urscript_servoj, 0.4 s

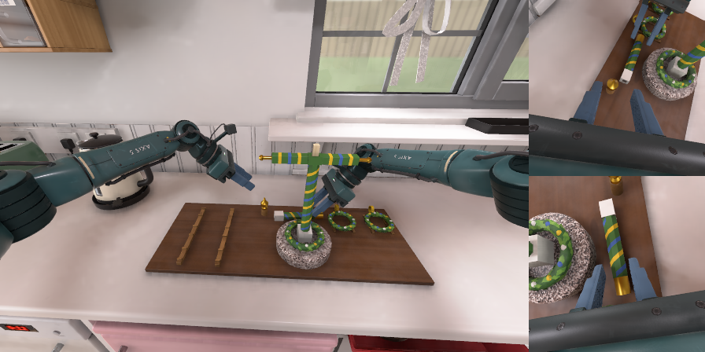R joints 98 26 -125 52 -25 63 93, 609 -151 55, 0 59 -80, 100 1 0, 33. L joints 90 27 -88 63 -57 59 -51, 619 46 145, 15 -70 -70, -98 -21 0, 40. Torso joints 372. Base. Head 0 31. Camera 119 0 461, 86 0 -51, 0 -100 0
servoj([1.7122, 0.4588, -2.1823, 0.9120, -0.4324, 1.1074, 1.6164]) # right
rq_move(178) # right
servoj([1.5625, 0.4732, -1.5346, 1.1052, -1.0034, 1.0333, -0.8875]) # left
rq_move(162) # left
set_torso([0.372])
set_base([0.000, 0.000, 0.0000])
set_head([0.0005, 0.5394])

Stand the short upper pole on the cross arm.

servoj([1.6750, 0.4314, -2.1772, 0.9012, -0.4344, 1.0710, 1.6148]) # right
set_base([0.000, 0.000, -0.0003])
set_head([0.0022, 0.5368])
